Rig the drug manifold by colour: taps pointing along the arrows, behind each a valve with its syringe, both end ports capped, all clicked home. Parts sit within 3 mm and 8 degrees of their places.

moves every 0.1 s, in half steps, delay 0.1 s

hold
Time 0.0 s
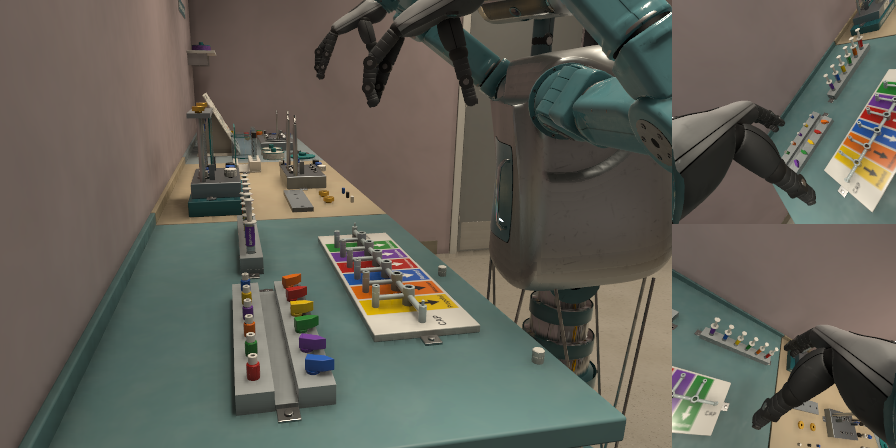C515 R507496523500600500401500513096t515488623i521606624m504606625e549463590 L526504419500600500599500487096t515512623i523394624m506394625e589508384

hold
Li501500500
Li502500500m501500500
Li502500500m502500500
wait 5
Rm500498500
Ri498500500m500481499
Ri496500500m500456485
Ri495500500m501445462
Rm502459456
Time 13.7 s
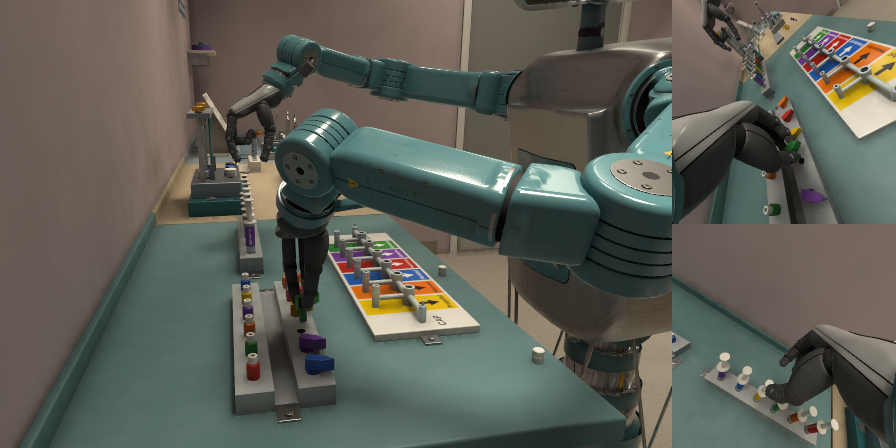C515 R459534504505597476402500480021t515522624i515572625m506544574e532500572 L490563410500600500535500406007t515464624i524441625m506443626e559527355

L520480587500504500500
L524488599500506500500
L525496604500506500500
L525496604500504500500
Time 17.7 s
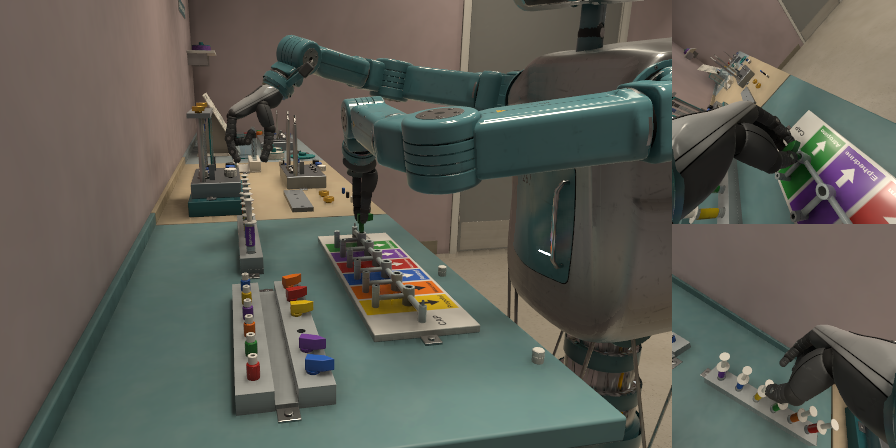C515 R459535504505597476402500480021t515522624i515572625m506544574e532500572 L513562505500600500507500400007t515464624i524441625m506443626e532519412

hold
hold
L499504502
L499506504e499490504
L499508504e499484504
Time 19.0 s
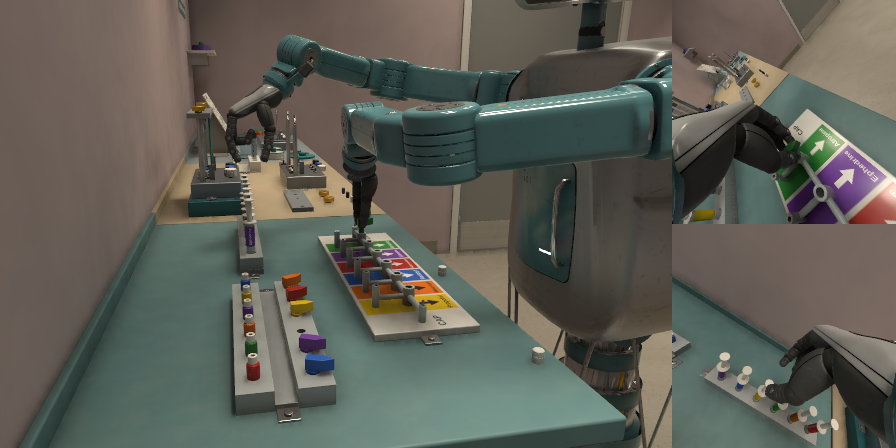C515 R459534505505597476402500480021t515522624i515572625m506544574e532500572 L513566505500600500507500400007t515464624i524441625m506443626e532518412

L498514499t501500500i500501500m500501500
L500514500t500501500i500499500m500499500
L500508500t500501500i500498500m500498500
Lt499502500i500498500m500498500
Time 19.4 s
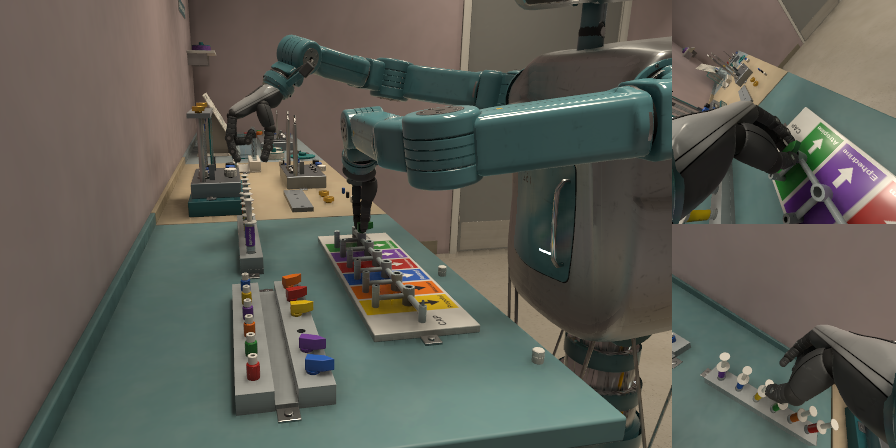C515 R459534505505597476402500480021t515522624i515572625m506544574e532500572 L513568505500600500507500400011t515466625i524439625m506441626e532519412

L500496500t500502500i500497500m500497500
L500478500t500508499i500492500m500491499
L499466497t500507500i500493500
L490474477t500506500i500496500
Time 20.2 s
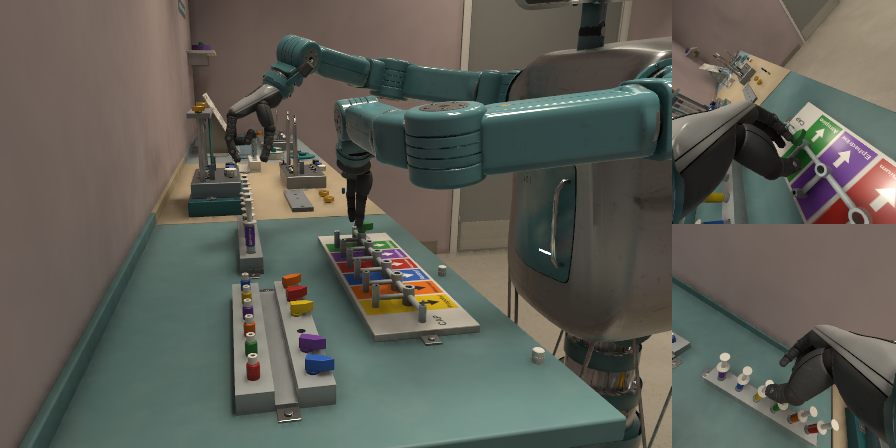C515 R459534504505597476402500480021t515522624i515572625m506544574e532500572 L510564499500600500507500400028t515475624i524432625m506432625e532518407

L501518498
L500520496
L500526494
L498532493i500498501
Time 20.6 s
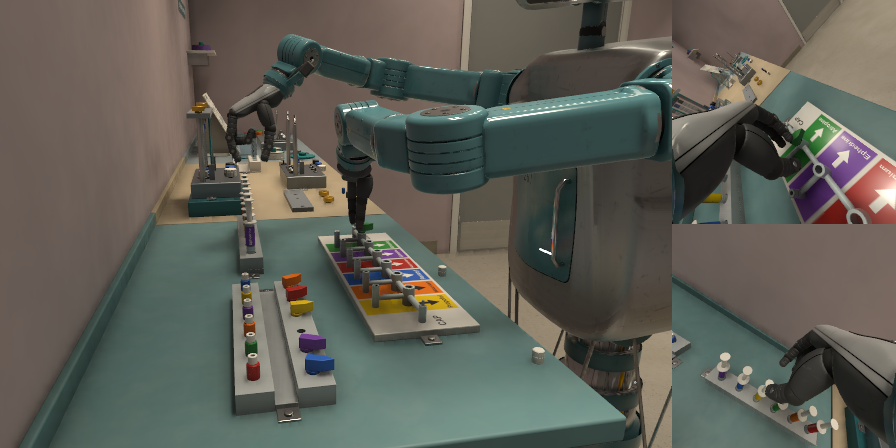C515 R460534504505597476402500480021t515522624i515572625m506544574e532500572 L511565499500600502507502400027t515475624i524434624m507432625e532519406

L499536491
L498536489i500497502
hold
hold
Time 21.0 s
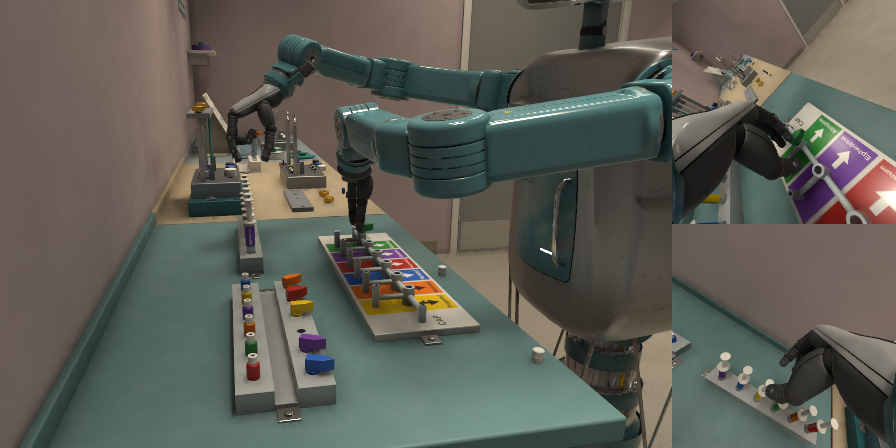C515 R460534504505597476402500480021t515522624i515572625m506544574e532500572 L511565499500600504507504400028t515475624i524433624m507432625e532520405

hold
L498526493i500497502
L500514496e497490507
L500504500e496484509
L499492502i501497501
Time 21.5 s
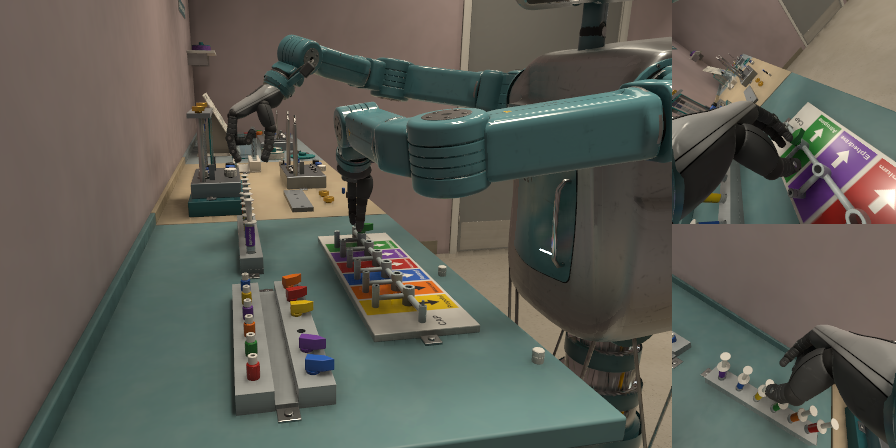C515 R459535504505597477402500480021t515522624i515572625m506544574e532500572 L511565499500600502507502400028t515475624i524432626m507432625e532518406

L499480497
L498468489497502501500i501500500
L493470461i500502499
L486478435500504500500
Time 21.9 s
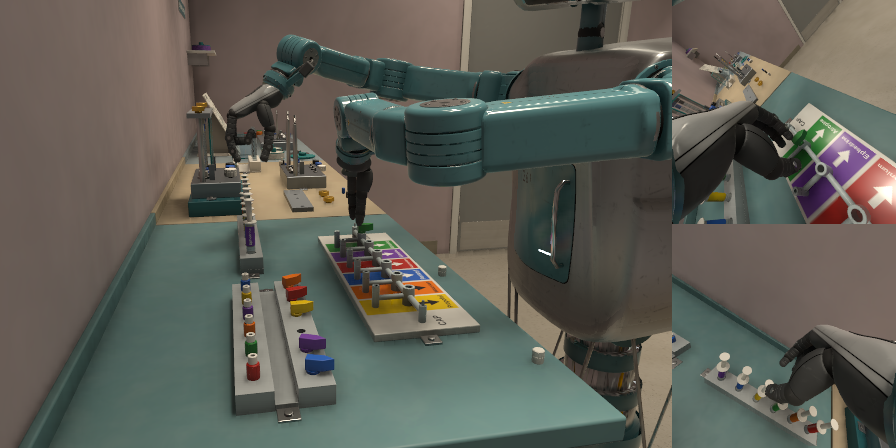C515 R459534505505597476402500480021t515522624i515572625m506544574e532500572 L510560497500600500506500400029t515475624i525430626m507431625e532515403

L482490412500506500500
L484502397499508497500e518506419
L481508392499508497500e523506419
L481508392500510500500
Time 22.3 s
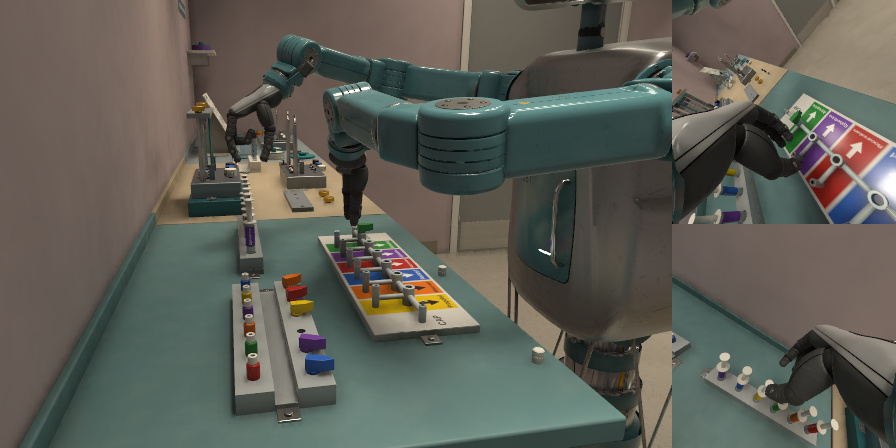C515 R459534504505597476402500480021t515522624i515572625m506544574e532500572 L507559478500600500502500400028t515475624i524432625m507431625e535516387

L481506392500510500500
L481506392498510499500
L481508392498510499500
L481510392498510499500e531502448
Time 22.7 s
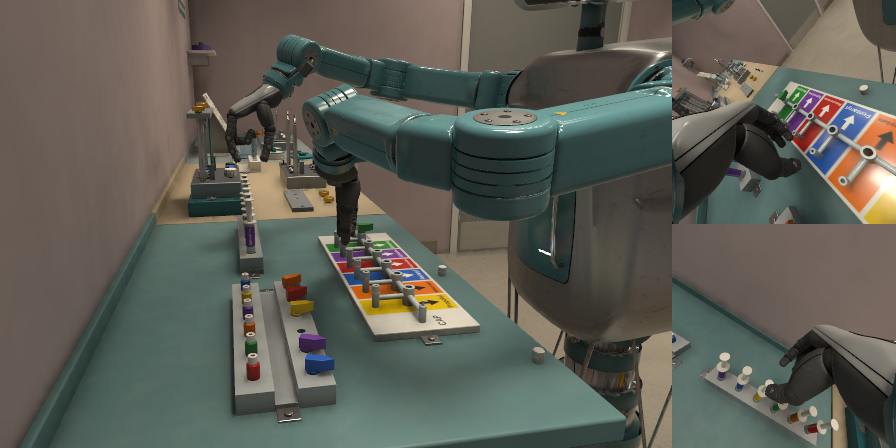C515 R459534504505597476402500480021t515522624i515572625m506544574e532500572 L503560455500600500495500400028t515475624i524432625m507431625e542519373

L481508392500510500500e531498452
L479506391500510500500
L481508392498510499500
L481508392498510499500
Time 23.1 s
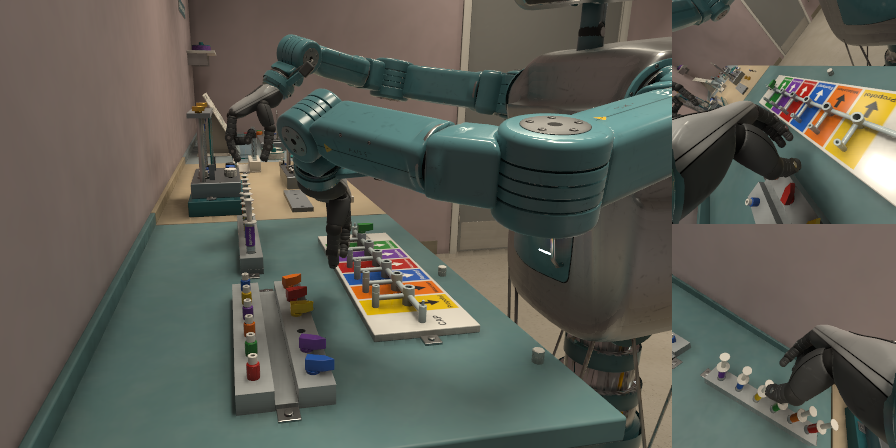C515 R459534504505597476402500480021t515522624i515572625m506544574e532500572 L499561432500600501487501401028t515475624i524431625m507431625e548519363

L481508392498510499500
L481508392498508499500
L481510394500508500500e509492486
L482512401500506500500e505490491
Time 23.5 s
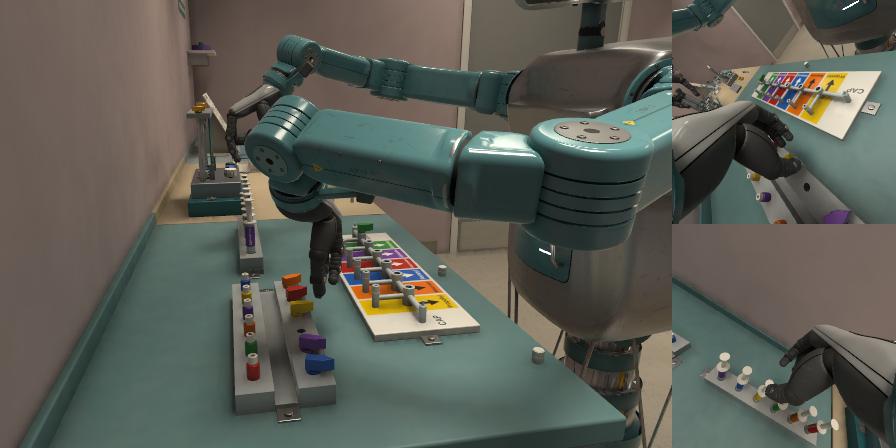C515 R459534505505597476402500480021t515522624i515572625m506544574e532500572 L495563409500600500481500402028t515475624i524431625m507431625e552519359

L484520423497506501500
L490528449
L495536474498502499500
L499538491
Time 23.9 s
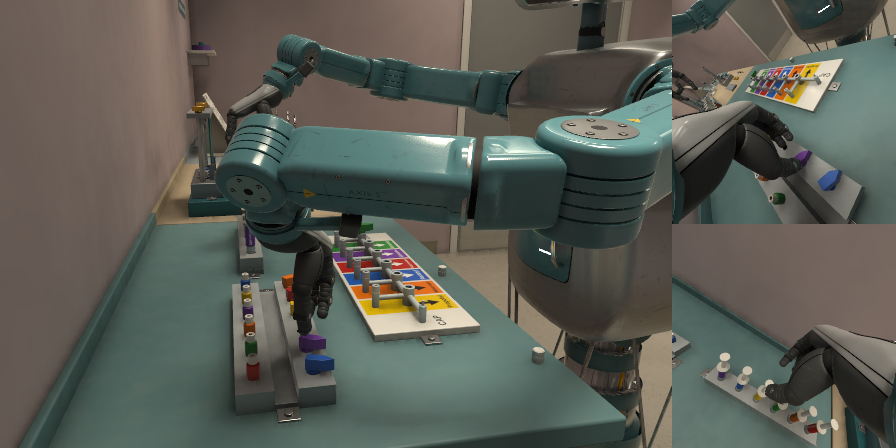C515 R459534505505597476402500480021t515522624i515572625m506544574e532500572 L492568394500600500477500403028t515475624i524431625m507431625e552520360

L500526500
hold
hold
hold
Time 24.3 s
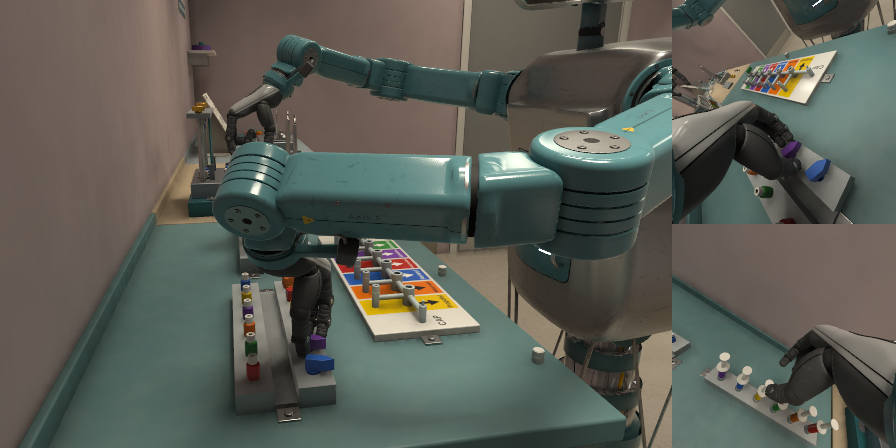C515 R459534505505597476402500480021t515522624i515572625m506544574e532500572 L492572394500600500477500403028t515475624i524431625m507431625e551522360

Lt500495500i500505500m500505500
hold
Lt500495500i499506500m500505500
Lt500495500i499506500m500505500
Lt500496500i500506500m500505500
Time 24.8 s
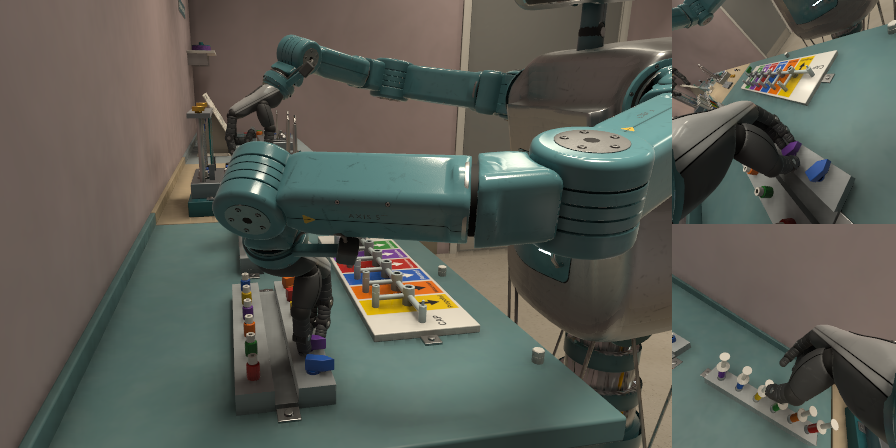C515 R459534504505597476402500480021t515522624i515572625m506544574e532500572 L492572394500600500477500403018t515470625i524437626m507437625e551522360

Lt500495500i500506500m500505500
Lt500495500i500506500m500505500
Lt500499500i500501500m500501500
Lt501493497i499504498m499503498
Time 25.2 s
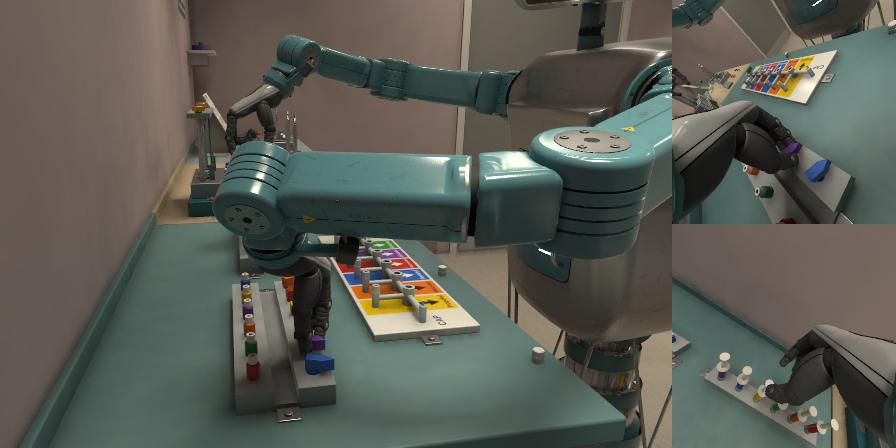C515 R459534505505597476402500480021t515522624i515572625m506544574e532500572 L492572394500600500477500403009t515466625i524443626m507441626e551522360

Lt501487495i498506497m499506497
Lt502482493i498508496m499508496
hold
L500490500t502484495i499509497
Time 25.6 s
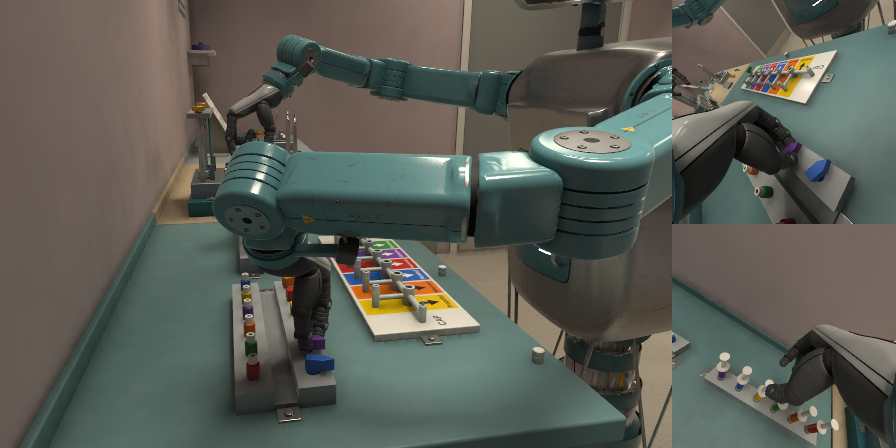C515 R459534505505597476402500480021t515522624i515572625m506544574e532500572 L492572394500600500477500403007t515464624i523443625m506442625e551522360

L500472500
L502456507
L505452519500498500500
L513460545500496500500
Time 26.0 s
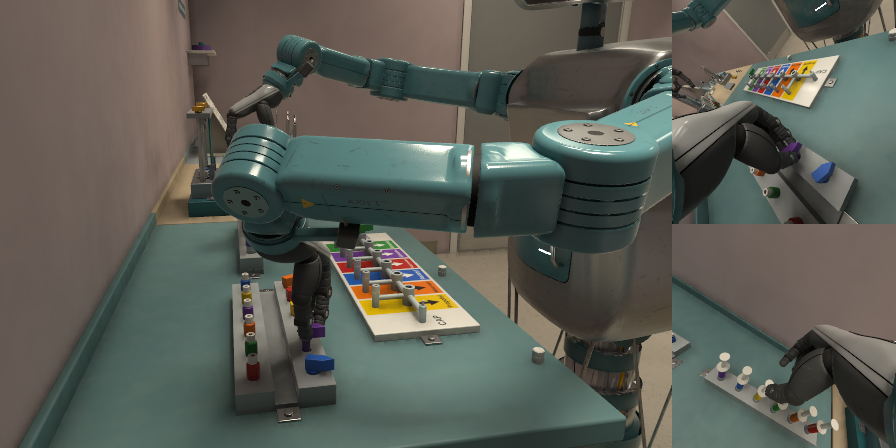C515 R459534504505597476402500480021t515522624i515572625m506544574e532500572 L492566395500600500477500403007t515464624i524443625m506442625e552519359

L518470577500492500500e505490493
L524482599500490500500e501494496
L527490609502488501500e497500503
L528494611503486499500
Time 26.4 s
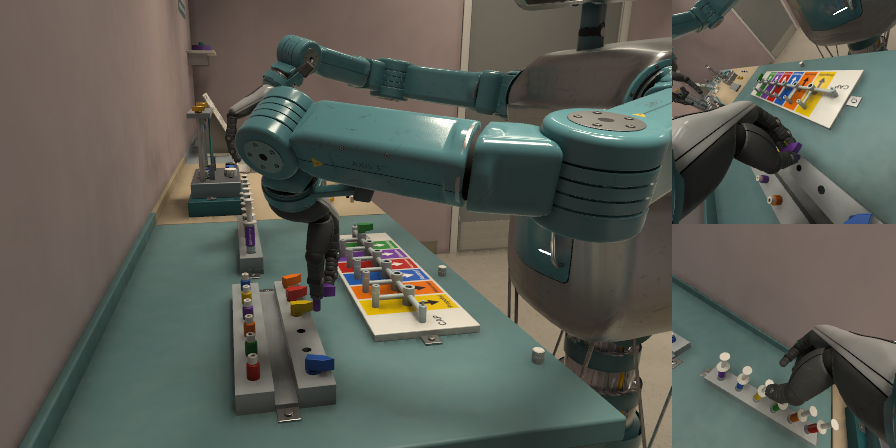C515 R459535505505597476402500480021t515522624i515572625m506544574e532500572 L496560411500600499483499401007t515464624i524443625m506442625e552518359

L528496611503484499500
L529496614502484501500
L527496613500484500500e476496529
L527496613500484500500e469492537
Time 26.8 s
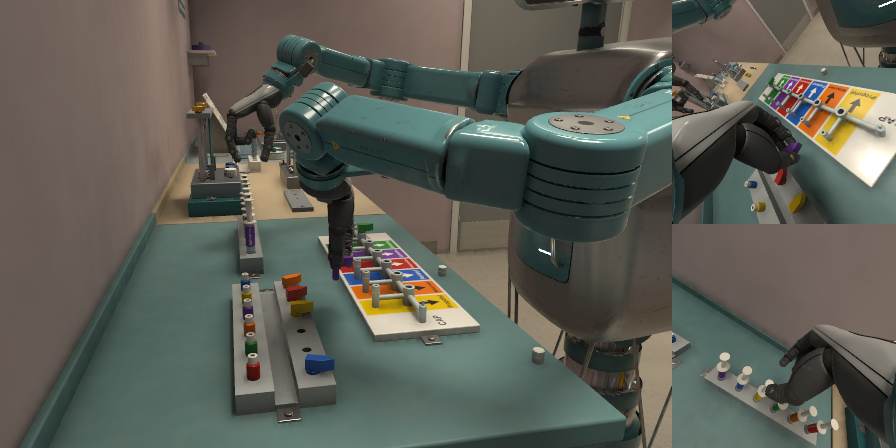C515 R459534504505597476402500480021t515522624i515572625m506544574e532500572 L502559435500600499495499400007t515464624i524443625m506442625e548518364

L528494611502484501500e469494542
L528496611503484499500e466492549
L528494611503484499500
L528496611502486501500
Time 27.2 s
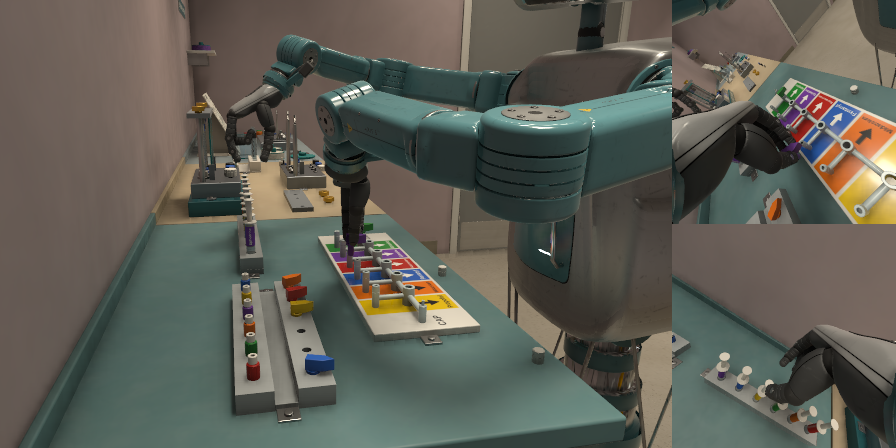C515 R459534504505597477402500480021t515522624i515572625m506544574e532500572 L508558459500600500506500400007t515464624i524443625m506442625e540516375

L526494611502486501500
L525498608500488500500
L525502602500490500500
L519510578502492501500e484494565
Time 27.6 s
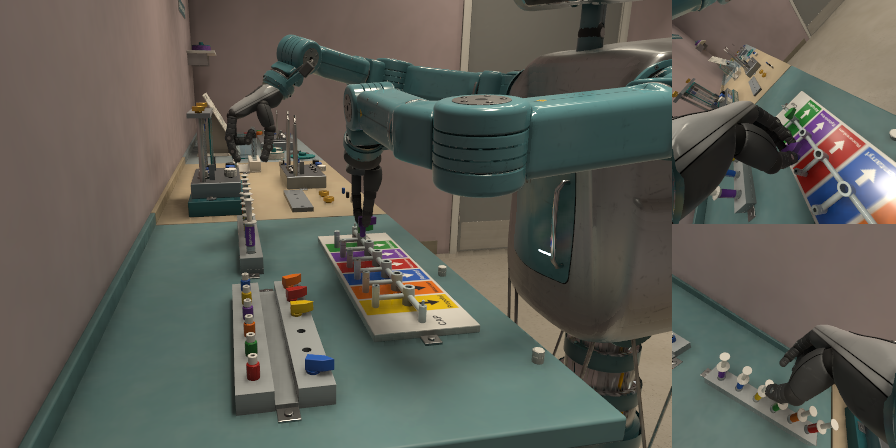C515 R459534504505597476402500480021t515522624i515572625m506544574e532500572 L514558482500600499515499401007t515464624i524443625m506442625e534514392

L513522545502494501500
L505522519
hold
hold
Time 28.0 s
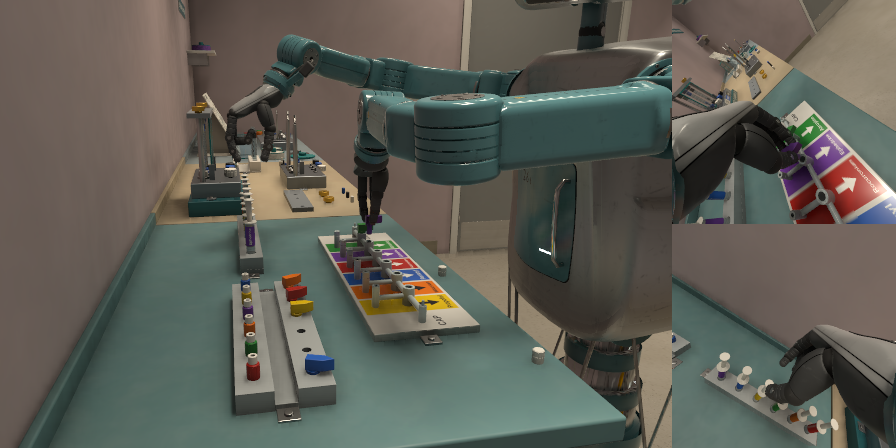C515 R459535504505597476402500480021t515522624i515572625m506544574e532500572 L516561491500600500519500402007t515464624i524443625m506442625e533515397

L500500500
hold
L500502500500496500500
L501506498500490500500
L501508498500490500500
